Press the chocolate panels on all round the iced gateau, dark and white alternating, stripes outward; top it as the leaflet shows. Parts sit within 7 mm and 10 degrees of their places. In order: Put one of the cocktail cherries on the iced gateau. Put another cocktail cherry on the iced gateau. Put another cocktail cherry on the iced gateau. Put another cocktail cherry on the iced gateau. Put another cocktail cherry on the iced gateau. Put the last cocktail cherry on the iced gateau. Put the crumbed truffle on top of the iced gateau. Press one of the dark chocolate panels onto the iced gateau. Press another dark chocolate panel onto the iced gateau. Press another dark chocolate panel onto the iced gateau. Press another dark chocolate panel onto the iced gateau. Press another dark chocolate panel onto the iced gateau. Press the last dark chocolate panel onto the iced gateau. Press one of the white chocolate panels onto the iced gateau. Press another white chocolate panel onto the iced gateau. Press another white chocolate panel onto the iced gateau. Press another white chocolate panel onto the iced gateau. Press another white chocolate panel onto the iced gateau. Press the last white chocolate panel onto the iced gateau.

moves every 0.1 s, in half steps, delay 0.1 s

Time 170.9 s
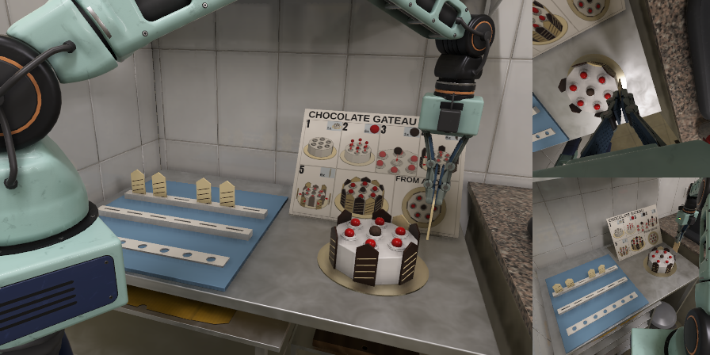C519 R581572421498600501591502458003e505474386

R495582505500498502500
R495572503
R496556501
R495534503
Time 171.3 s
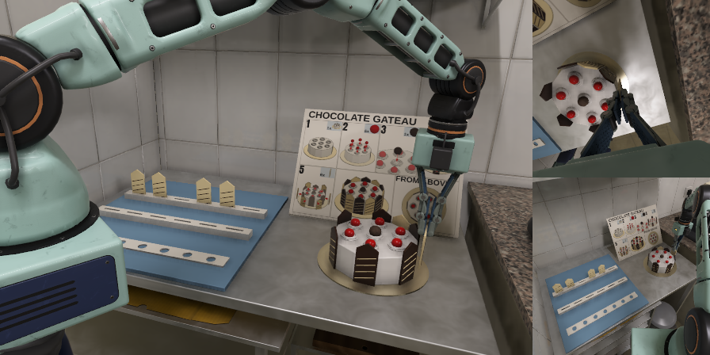C519 R580588421497600501591503459003e508482388

R495516503
R493502505
R491498502
R493498503
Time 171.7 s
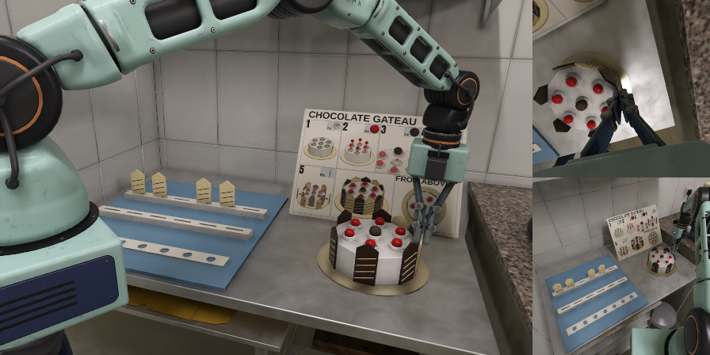C519 R578591422497600501591503459003e509484388

R495500503
hold
R496500501
hold
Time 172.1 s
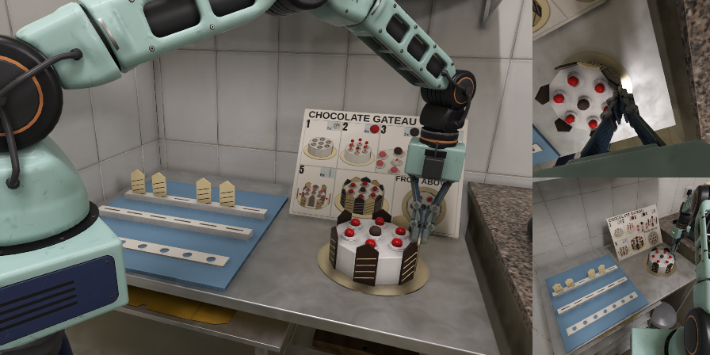C519 R578591422497600500591503458003e508482389

hold
R498500502
hold
R498500502500500500510
R498500502500500500506
hold
